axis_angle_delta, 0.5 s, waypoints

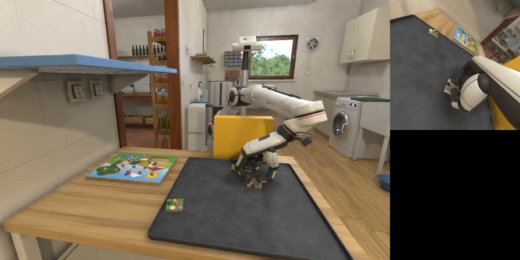R 654 172 15, -1 -4 -100, -15 -99 5, 3, tips 24 49 154, 25 84 157, 9 62 105, -14 57 94, -30 55 85. Base. Camera 1303 81 377, -95 -18 -26, -19 98 -1

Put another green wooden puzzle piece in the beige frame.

position: 0.1 0.0 -0.2; rotation: 0.32 -0.91 0.25 0.2; gripper: 0.0; thumb: 0.0 0.3 -0.1; index: 0.1 -0.7 -0.1; middle: -0.1 0.0 -0.1; ring: 0.0 0.0 0.0; little: 0.0 0.0 -0.1
base: 0.0 0.0 0.0
